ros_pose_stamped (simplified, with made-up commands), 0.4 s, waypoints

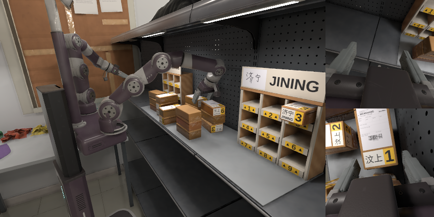R 530 -357 132, 14 54 -83, 97 -25 0, 91. L 414 288 230, 81 -14 -56, -17 -99 -1, 94. Base. Camera -277 -1005 423, 60 74 -31, 77 -64 -6
right_pose: {position: {x: 0.5303, y: -0.3571, z: 0.1322}, orientation: {x: -0.754, y: -0.588, z: -0.232, w: 0.178}}
right_gripper: {position: 0.0912}
left_pose: {position: {x: 0.4142, y: 0.2885, z: 0.2296}, orientation: {x: 0.881, y: -0.077, z: 0.465, w: 0.037}}
left_gripper: {position: 0.0940}
base: {forward: 0.0000, left: 0.0000, turn_left: 0.000}

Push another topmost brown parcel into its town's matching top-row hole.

right_pose: {position: {x: 0.5339, y: -0.3436, z: 0.1103}, orientation: {x: -0.755, y: -0.588, z: -0.231, w: 0.178}}
left_pose: {position: {x: 0.4149, y: 0.2884, z: 0.2293}, orientation: {x: 0.881, y: -0.077, z: 0.465, w: 0.038}}
base: {forward: 0.0000, left: -0.0002, turn_left: 0.000}
